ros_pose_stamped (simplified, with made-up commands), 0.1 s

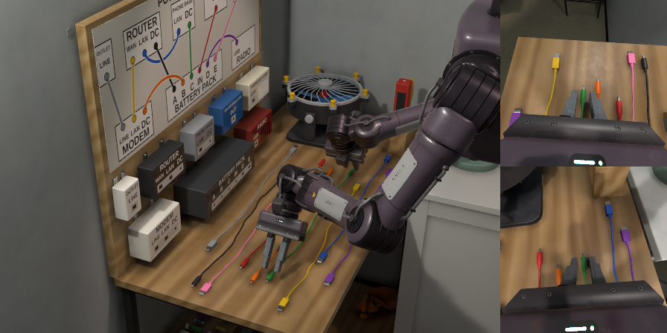R 449 -350 36, -2 -57 -82, -100 2 1, 22. L 465 180 36, 2 58 -82, 100 -3 0, 22. Base. Camera -75 1396 1085, 38 -78 -50, -90 -43 -1
right_pose: {position: {x: 0.4485, y: -0.3496, z: 0.0362}, orientation: {x: 0.667, y: -0.683, z: 0.206, w: 0.215}}
right_gripper: {position: 0.0218}
left_pose: {position: {x: 0.4649, y: 0.1804, z: 0.0364}, orientation: {x: -0.684, y: -0.664, z: -0.218, w: 0.210}}
left_gripper: {position: 0.0221}
base: {forward: 0.0000, left: 0.0000, turn_left: 0.000}

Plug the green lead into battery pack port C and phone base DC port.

right_pose: {position: {x: 0.4487, y: -0.3490, z: 0.0211}, orientation: {x: 0.664, y: -0.684, z: 0.208, w: 0.218}}
left_pose: {position: {x: 0.4650, y: 0.1809, z: 0.0216}, orientation: {x: -0.684, y: -0.664, z: -0.218, w: 0.209}}
